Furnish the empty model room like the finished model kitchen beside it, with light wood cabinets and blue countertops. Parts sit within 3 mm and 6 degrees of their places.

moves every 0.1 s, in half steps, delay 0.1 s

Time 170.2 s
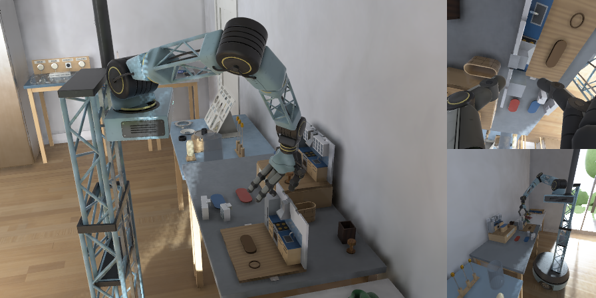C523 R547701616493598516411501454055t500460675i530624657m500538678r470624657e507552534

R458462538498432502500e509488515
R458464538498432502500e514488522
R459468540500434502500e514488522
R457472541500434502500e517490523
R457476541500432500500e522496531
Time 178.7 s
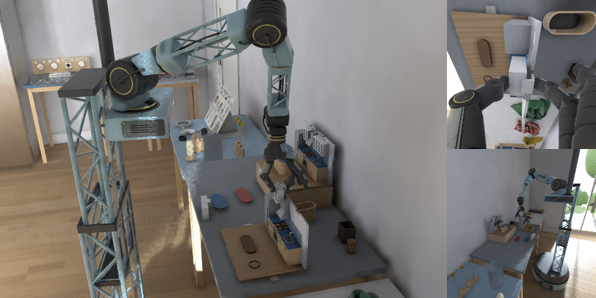C523 R547705626503599483598500520036t500469675i530595676m500528678r470598676e527541572

hold
hold
R498500500
hold
R500500500
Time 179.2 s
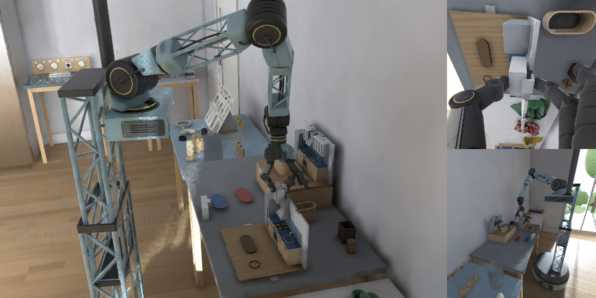C523 R547705626503599484598500520036t500469675i530595676m500528678r470598676e527542572

R504508499
R506516499502500498500
R506516499
R504512499
R502512502
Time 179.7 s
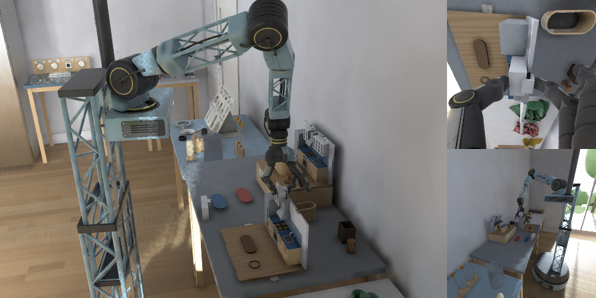C523 R548707626504599484598499520036t500469675i530595676m500528678r470598676e528544572

R500514502
R500512500
R500508500
R500504500
R500502500
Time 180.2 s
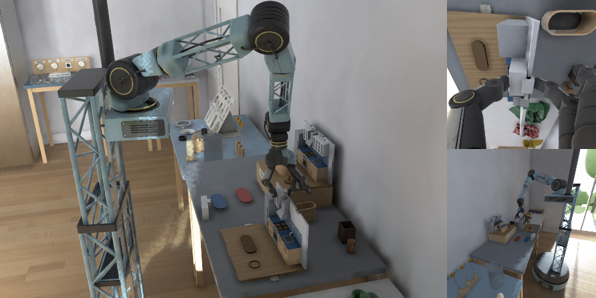C523 R548710626504599484598499520036t500469675i530595676m500528678r470598676e529546573

hold
hold
R500498500498500500500
R500500500496500501500
R500504500
R500508500
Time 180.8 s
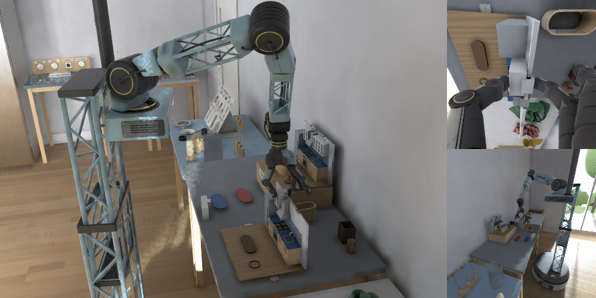C523 R548711626504598483598500520036t500469675i530595676m500528678r470598676e530547574

R500510500
R500510500
R500508500
R498504500
R498502500
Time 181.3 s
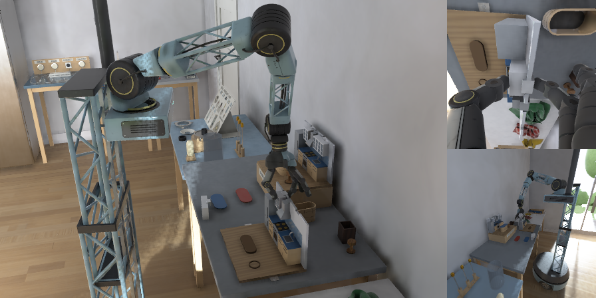C523 R548713626504598482598500520036t500469675i530595676m500528678r470598676e531549574

hold
R500500500
Re499504494
hold
hold
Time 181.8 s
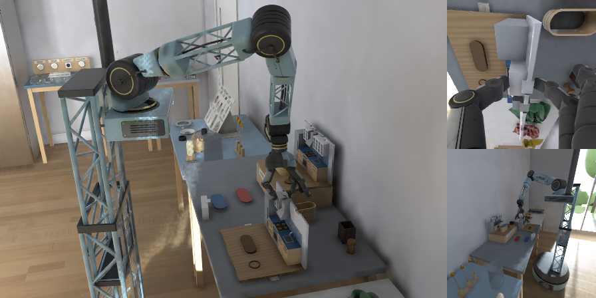C523 R548713626504598482598500520036t500469675i530595676m500528678r470598676e531549574

Rt500508498m500488497
R500498500t500503499m500496499
R500496500t500499500m500501500
hold
R500496500t500499500
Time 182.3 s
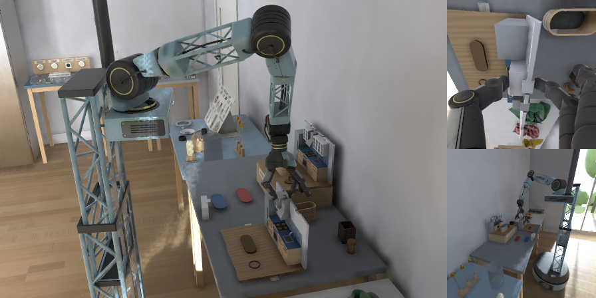C523 R548713626504598483598500520039t500468675i530595676m500530678r470598676e531549574

Rt500499500m500501500
Rt500497500m500502500
R500498500t500492500i500510495m500508500r500509495
Rt500491500i500517491m500509500r500516491
Rt500494500i500520488m500507500r500516490
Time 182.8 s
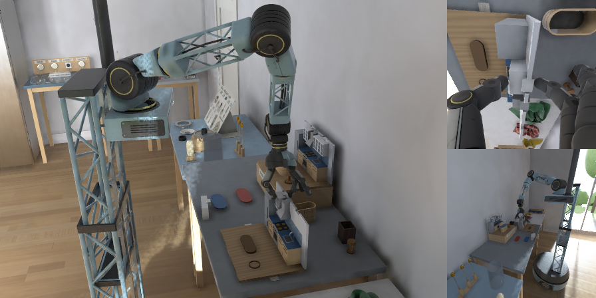C523 R548712626504598482598500520048t500463676i530599674m500534678r470602674e531549574

Ri500516489r500513491
Ri500514490r500507495
R498498500i500510492m500499500r500508494
R498484500m500499500r500505496
R498468500r500506495
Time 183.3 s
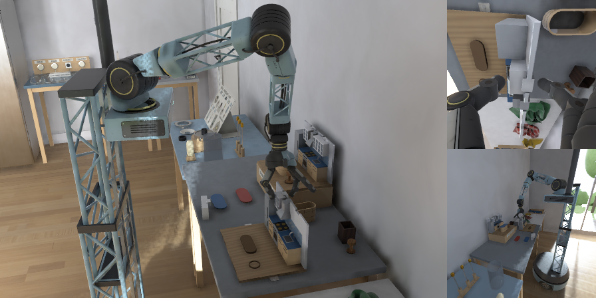C523 R548712626504598483598500520057t500459675i530623659m500539678r470618663e530548574

R489452506
R473446517500502500500i500501499r500505496
R445454535r500503497e490464514
R424468549500504500500
R411484557r500503497
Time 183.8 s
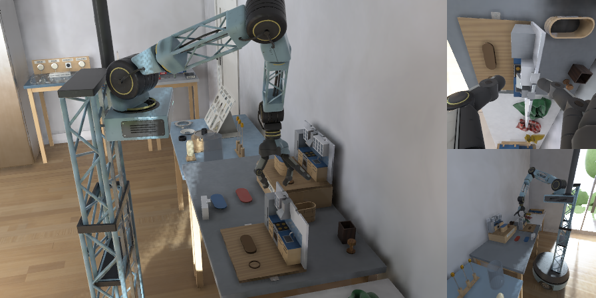C523 R540701631504598483598500519056t500459675i530624657m500538678r470622659e527539575

R407492560500504502500
R407500560500504502500e519516547
R407508560500504502500e525528548
R409518558500504502500e530542553
R411524557500504502500e533552559
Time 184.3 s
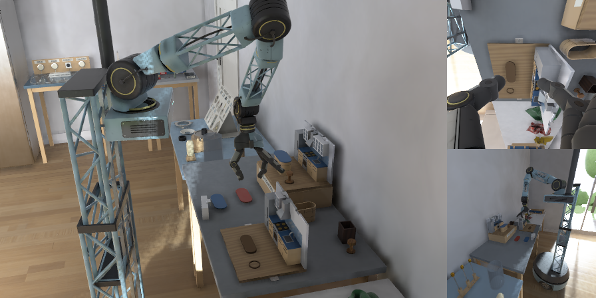C523 R517700646503598483599500515056t500459675i530625657m500538678r470622659e531540586

R413532557500504500500e536564562
R413538557500504500500e535576571
R414544554500504502500e533584569
R416550552e528590576
R420554549500502500500e526596575
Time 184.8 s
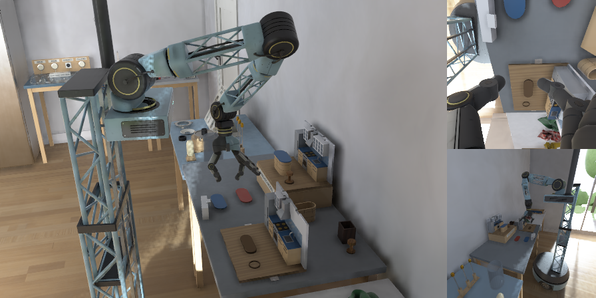C523 R495709660502598482599500511056t500459675i530625657m500538678r470622659e540557603

R422558549502504500500
R424560551
R427562546
R440560538500502500500
R456554526e498576543
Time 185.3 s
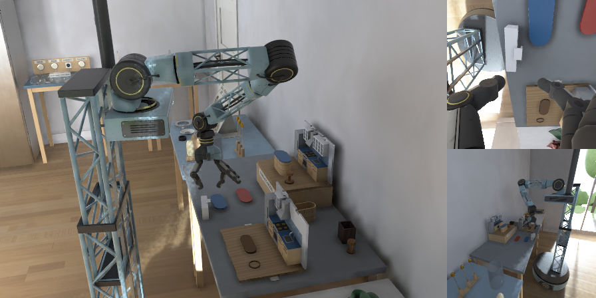C523 R475725673502598482600500509056t500459675i530625657m500538678r470622659e544582625

R476544515e498556521
R492534503e497538507
R500520500
hold
hold
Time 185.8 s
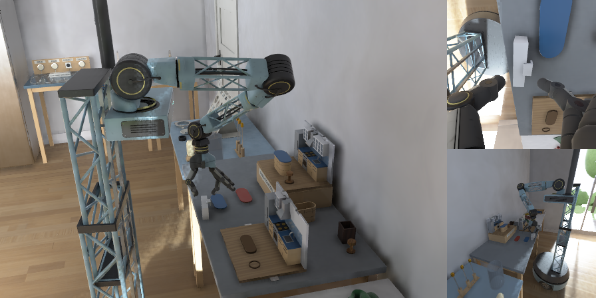C523 R471734675501598482600500509056t500459675i530625657m500538678r470622659e544595632

hold
hold
R500516502500502500500
R500534502
R500546500
